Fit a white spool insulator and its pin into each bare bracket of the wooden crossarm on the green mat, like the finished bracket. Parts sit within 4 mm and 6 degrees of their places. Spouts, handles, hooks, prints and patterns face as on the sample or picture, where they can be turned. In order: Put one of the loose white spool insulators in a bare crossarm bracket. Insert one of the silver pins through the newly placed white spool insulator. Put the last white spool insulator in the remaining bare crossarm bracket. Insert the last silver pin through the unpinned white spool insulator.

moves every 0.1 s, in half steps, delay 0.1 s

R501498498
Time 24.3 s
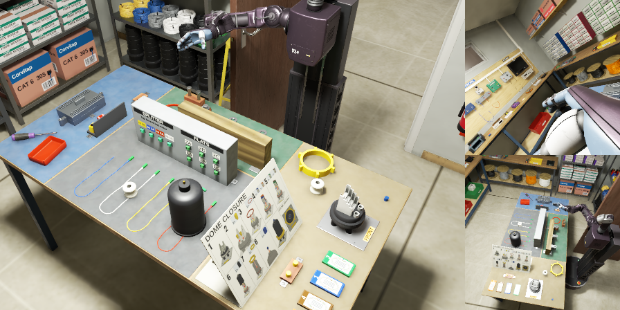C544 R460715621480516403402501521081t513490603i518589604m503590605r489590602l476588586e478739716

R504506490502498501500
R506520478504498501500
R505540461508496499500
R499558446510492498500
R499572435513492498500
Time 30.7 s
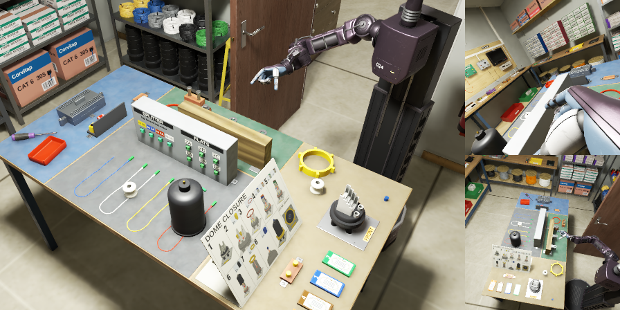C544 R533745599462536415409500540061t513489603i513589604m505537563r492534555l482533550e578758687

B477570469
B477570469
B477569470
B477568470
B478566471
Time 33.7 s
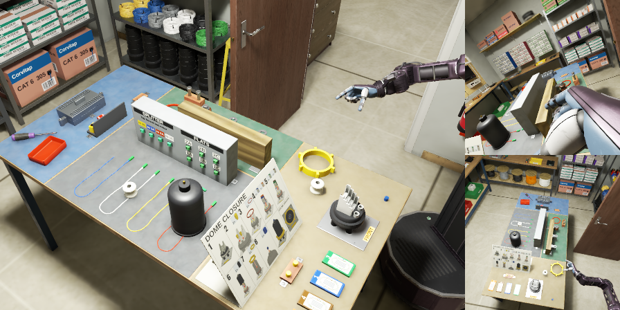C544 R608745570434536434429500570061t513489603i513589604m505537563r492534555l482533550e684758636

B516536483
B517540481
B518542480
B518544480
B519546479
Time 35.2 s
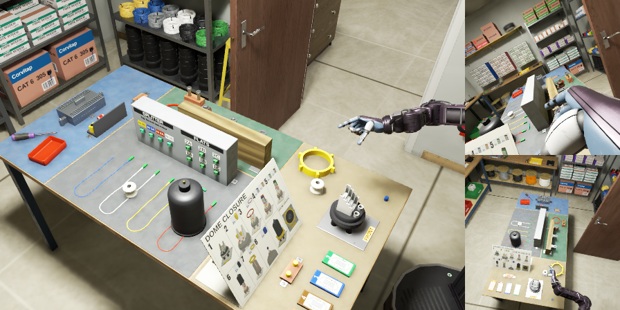C544 R600745525419536453450500587061t513489603i513589604m505537563r492534555l482533550e691758571

B530567468
B530568467
B530569467
B531570467
B531569468
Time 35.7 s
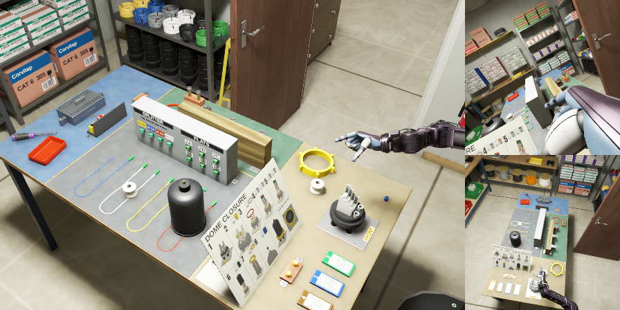C544 R592745506414536463461500592061t513489603i513589604m505537563r492534555l482533550e688758540

B531570467
B531571466
B531572466
B531571466
B531571466
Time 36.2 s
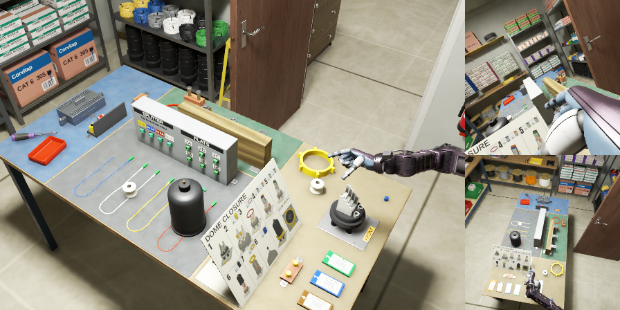C544 R582745486410536474472500596061t513489603i513589604m505537563r492534555l482533550e681758509

B531570467
B531570467
B531570467
B530569467
B530568468
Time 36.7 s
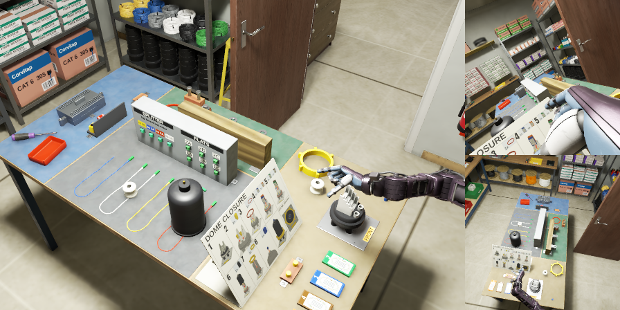C544 R569745469408536486485500599061t513489603i513589604m505537563r492534555l482533550e671758479

B529567468
B529566469
B528564470
B528563470
B526560471
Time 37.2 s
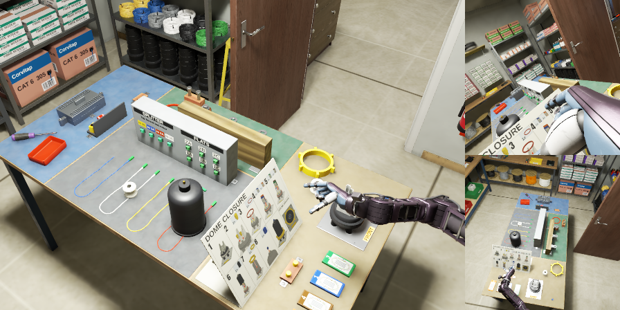C544 R555745454407536497496500600061t513489603i513589604m505537563r492534555l482533550e657758451

B525559472
B524557473
B524556474
B523553475
B522551476
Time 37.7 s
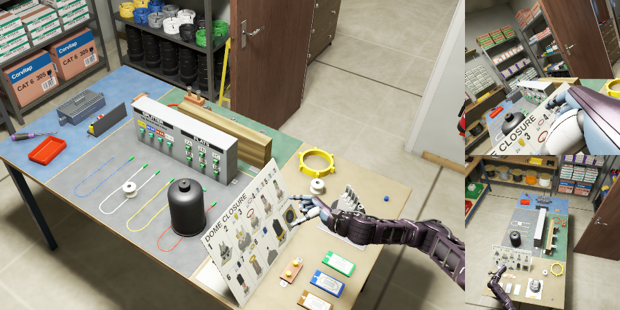C544 R542745442407536506507500600061t513489603i513589604m505537563r492534555l482533550e643758429

B521549477
B520546478
B519544479
B518541480
B517539482
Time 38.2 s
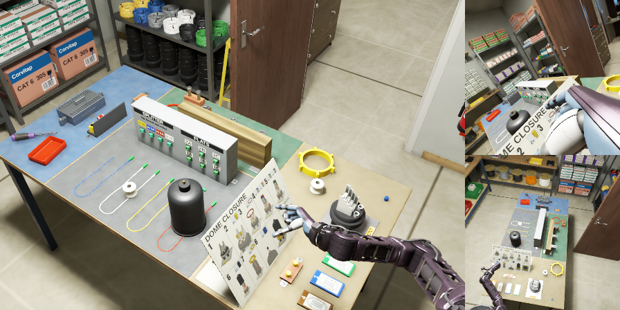C544 R530745434408536514515500599061t513489603i513589604m505537563r492534555l482533550e629758412

B515536484
B513533485
B512530486
B511526487
B510523489
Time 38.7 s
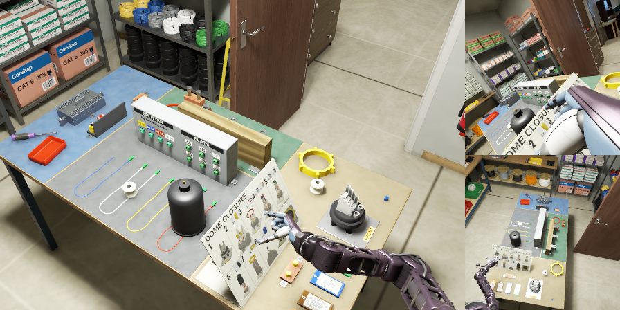C544 R521745428409536519521500598061t513489603i513589604m505537563r492534555l482533550e619758400

B509520490
B507517492
B506514493
B504511495
B503508497
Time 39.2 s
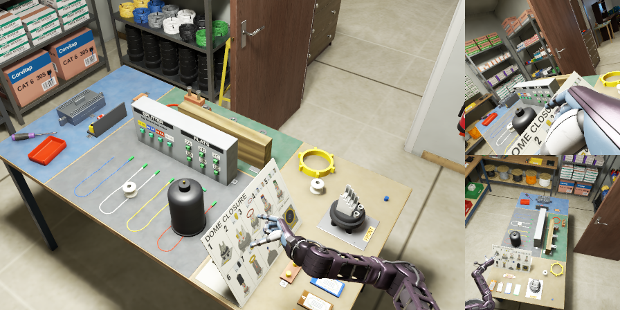C544 R517745426409536522524500597061t513489603i513589604m505537563r492534555l482533550e612758394

hold
B502502499
B504503499
B509508499
B514513498
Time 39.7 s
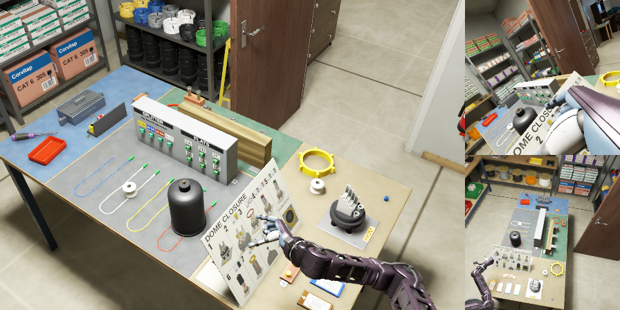C544 R515745426409535523524500597061t513489603i513589604m505537563r492534555l482533550e610758393

B520517497
B525521497
B529525496
B533529495
B537533495
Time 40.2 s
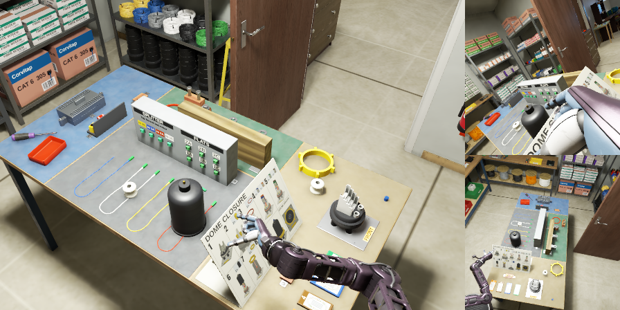C544 R500745427410536524525500597061t513489603i513589604m505537563r492534555l482533550e596758393

B541536495
B544538494
B548541493
B551543493
B552545493
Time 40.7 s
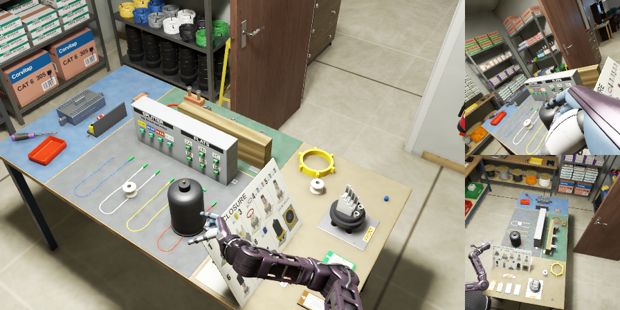C544 R472745429410536526528500596061t513489603i513589604m505537563r492534555l482533550e569758393

B554547493
B555547493
B556548492
B556549492
B556548492
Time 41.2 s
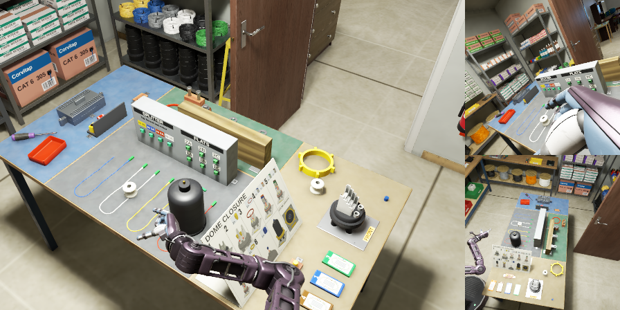C544 R437745432411536528530500595061t513489603i513589604m505537563r492534555l482533550e534758393

B555547493
B553545493
B551545493
B550543493
B546540494
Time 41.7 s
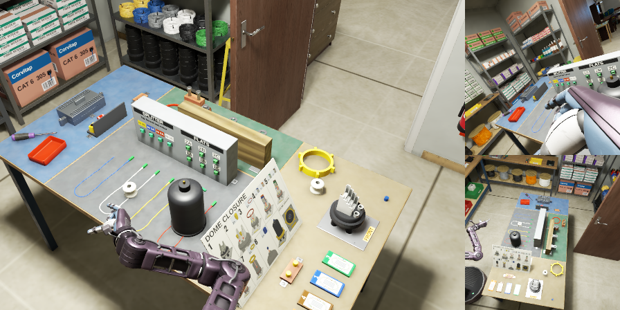C544 R403745437412536531533500594061t513489603i513589604m505537563r492534555l482533550e498758395

B544538494
B540535494
B536531495
B532528496
B527524496
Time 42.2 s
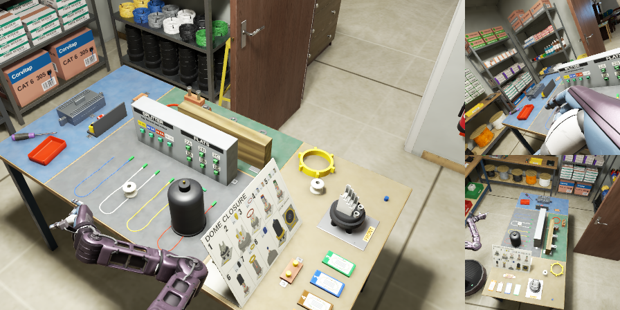C544 R377745440412536533535500594061t513489603i513589604m505537563r492534555l482533550e471758397

B523520497
B518515498
B513511498
B508507499
hold
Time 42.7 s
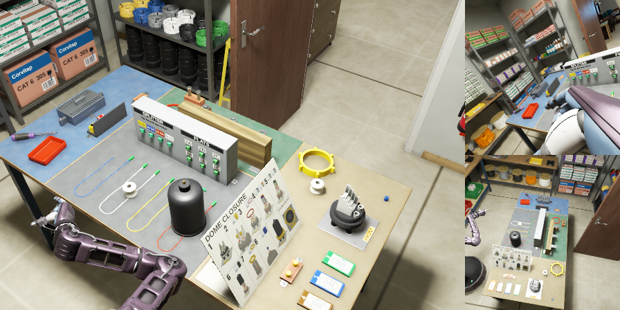C544 R365745443413536533536500593061t513489603i513589604m505537563r492534555l482533550e457758398

hold
hold
hold
hold
hold
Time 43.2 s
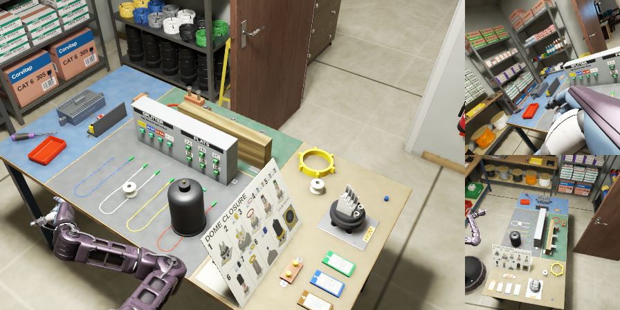C544 R365745442413536533536500593061t513489603i513589604m505537563r492534555l482533550e456758399

B502501498
B507503493
B515505487
B523507480
B531510473
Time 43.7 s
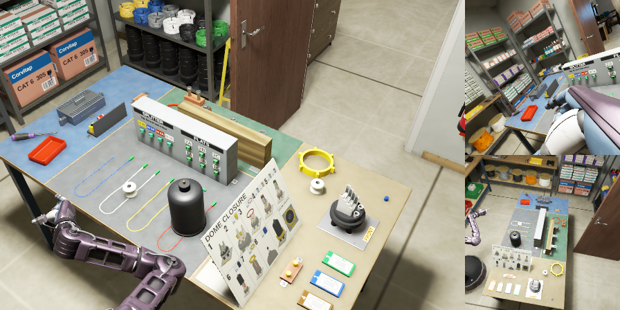C544 R366745445414535536538500592061t513489603i513589604m505537563r492534555l482533550e455758399

B537512468
B544514462
B549515457
B554517452
B559518448
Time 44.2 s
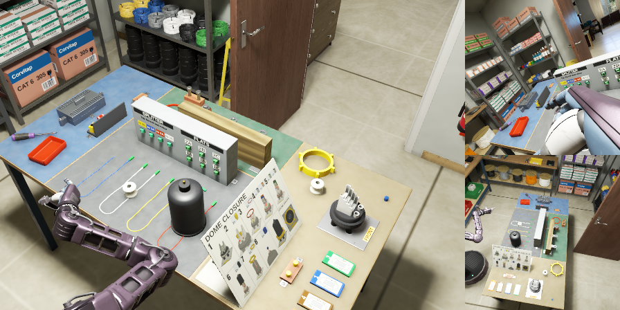C544 R367745464419536547551500586061t513489603i513589604m505537563r492534555l482533550e449758405

B563519445
B566519442
B567520441
B568520440
B569520440
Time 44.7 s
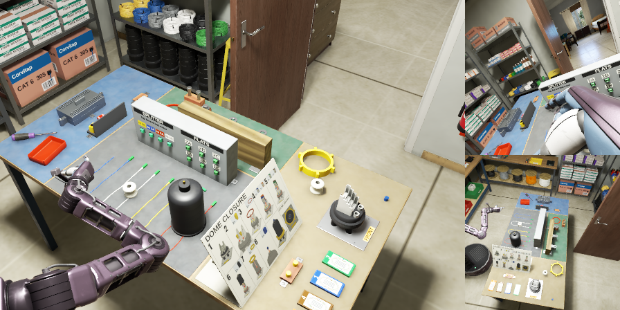C544 R374745492431536563568500574061t513489603i513589604m505537563r492534555l482533550e442758416

B569520440
B567520441
B564519443
B561518446
B557517449
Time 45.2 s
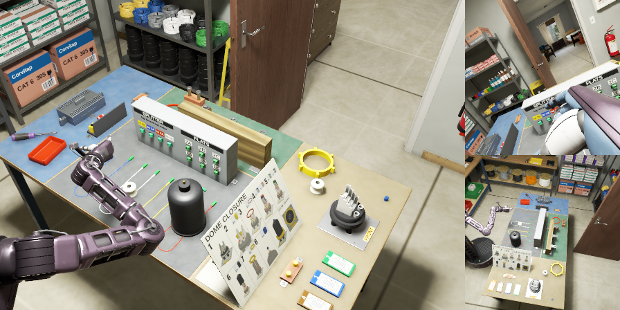C544 R387745518447536577582500557061t513489603i513589604m505537563r492534555l482533550e437758429

B553516454
B548515458
B542514463
B535512469
B527509476
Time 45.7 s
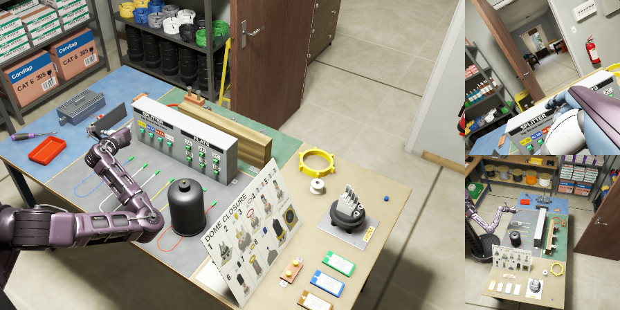C544 R400745535460536584590500543061t513489603i513589604m505537563r492534555l482533550e436758440

B520506482
B513504488
B506502495
hold
hold
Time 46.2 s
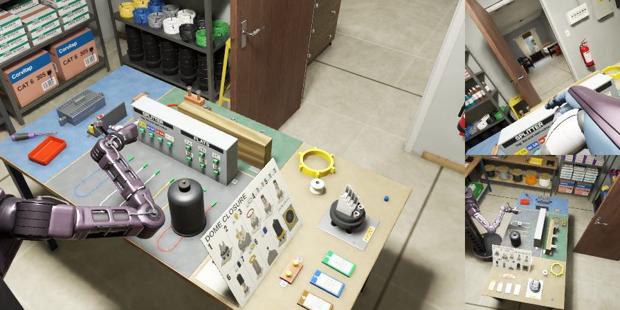C544 R405745540464536586592500539061t513489603i513589604m505537563r492534555l482533550e436758443

hold
hold
hold
E495501
E477502
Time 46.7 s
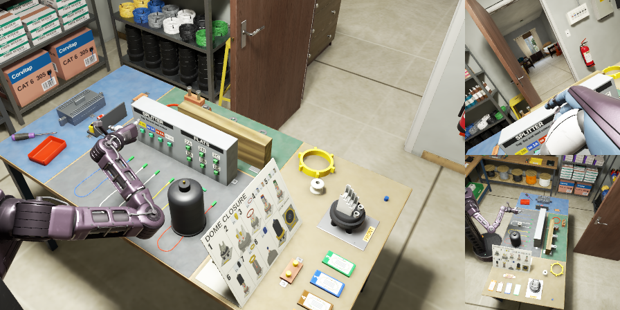C544 R405745539464536586592500539061t513489603i513589604m505537563r492534555l482533550e435758444

E449504
E416506
E386509
E363510
E348511
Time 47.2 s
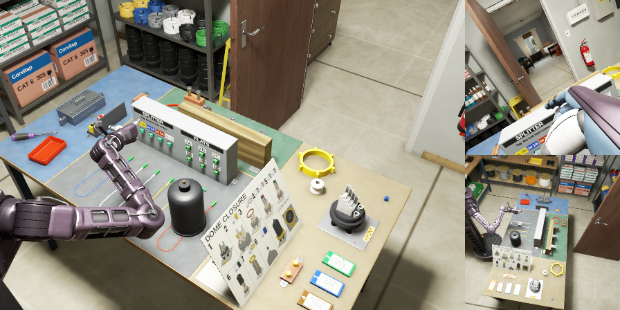C544 R405745539464536586592500539061t513489603i513589604m505537563r492534555l482533550e435758444

E342512
E347512
E361510
E385508
E415506
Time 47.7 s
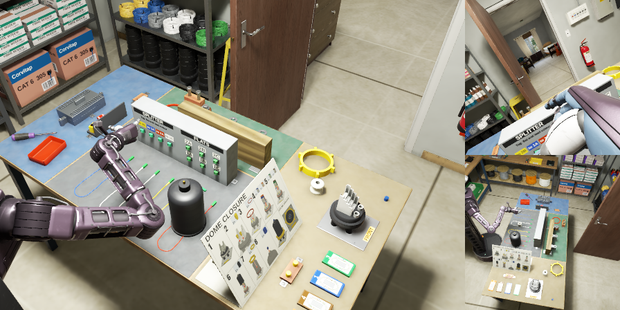C544 R405745539464536586592500539061t513489603i513589604m505537563r492534555l482533550e435758444

E449504
hold
hold
hold
hold
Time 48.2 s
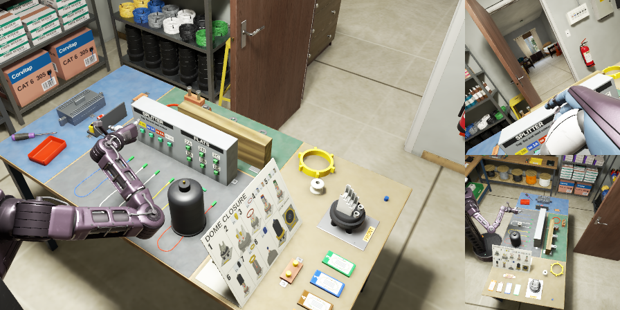C544 R405745539464536586592500539061t513489603i513589604m505537563r492534555l482533550e435758444

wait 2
R498516492499498498500t500505501i500492501
R500538484496498498500t500512501i500491501
R501562474494496497500t500513501i500492501
R502582467491496496500t500505500i500493500
R503594461490494494500t500502500i500497500e514508444
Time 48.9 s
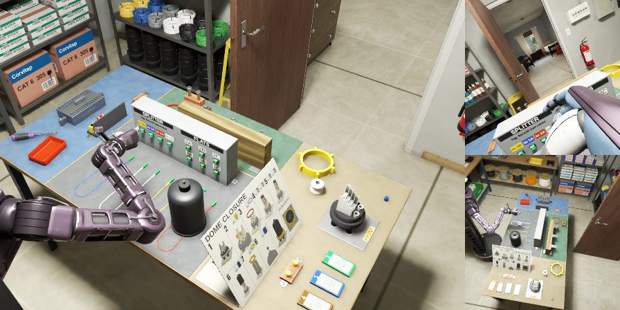C544 R405752537463538585592500540046t513500605i513580605m505537563r492534555l482533550e436760439

R503596461490494494500t500510500i500488500m500500499r500500499e515504445
R502598460490494494500t500501500i500498500m500499500r500499500e509506448
R502600460490494494500t499500500i500501500r500500501e504510451
R502600460490494494500t500497500r500500501e499512454
R501600462488494495500e496514461
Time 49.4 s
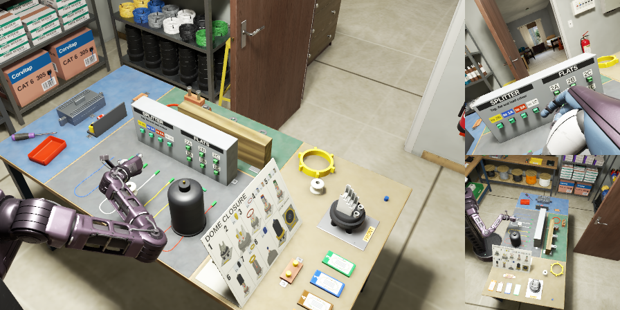C544 R406778526461547579589499545037t513504605i513573605m505536562r492533555l482533550e439762425

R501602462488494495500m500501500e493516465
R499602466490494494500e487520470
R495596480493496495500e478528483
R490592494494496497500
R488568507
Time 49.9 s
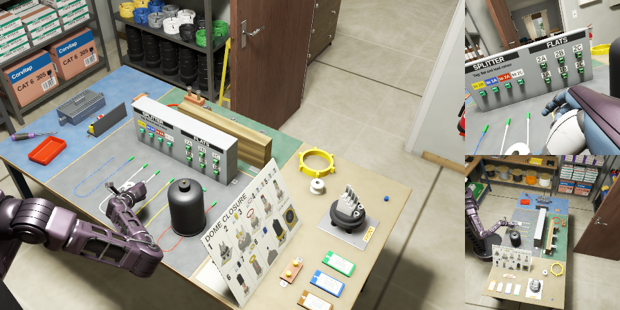C544 R406804518459556572587499550040t513503605i513575605m505537562r492534556l482533550e436768417

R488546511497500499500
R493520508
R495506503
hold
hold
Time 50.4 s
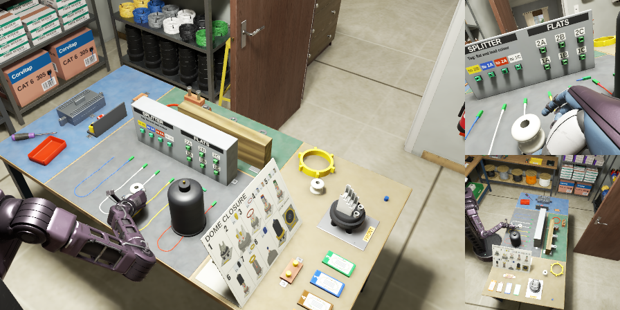C544 R404815519459557571587500550040t513503605i513575605m505537563r492534556l482533550e430774418

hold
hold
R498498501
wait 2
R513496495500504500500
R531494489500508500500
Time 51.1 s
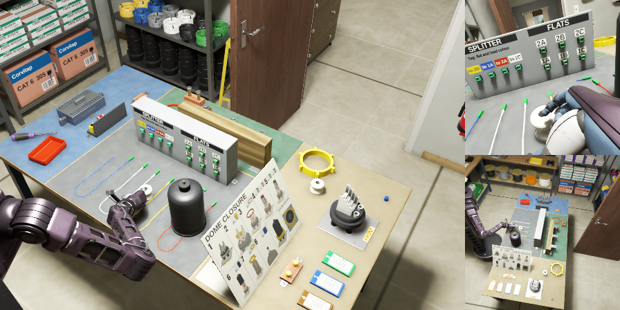C544 R405815519459557571587500550040t513503605i513575605m505537563r492534556l482533550e430774418

R548496484500514500500
R558500480499516498500e517484481
R550504483499516498500e514486485
R537504488500512500500e503496485
R518502494e496504489
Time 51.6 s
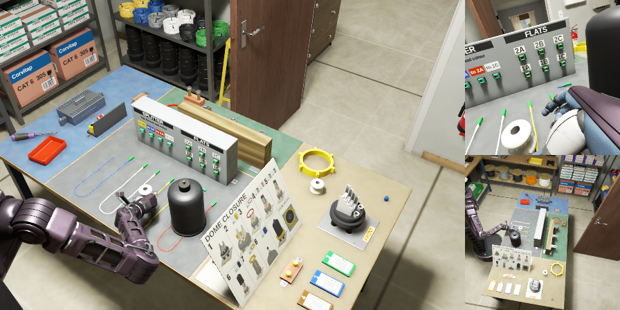C544 R417815515468558575592500539040t513503605i513575605m505537563r492534556l482533550e434771414

hold
hold
R497500499
hold
R495506507
R492514518
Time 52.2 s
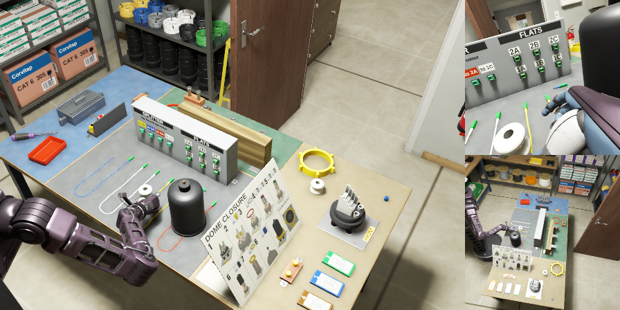C544 R419815515469557576592500538040t513503605i513575605m505537563r492534556l482533550e433771413

R489524529
R487528538
R485532541
R485532541
R486528536
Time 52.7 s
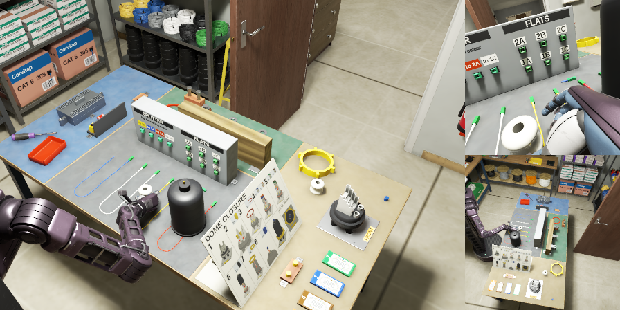C544 R416822524469557576592500538040t513503605i513575605m505537563r492534556l482533550e427777419

R489524529
R493516520
hold
R497502502
R497500499e505496504
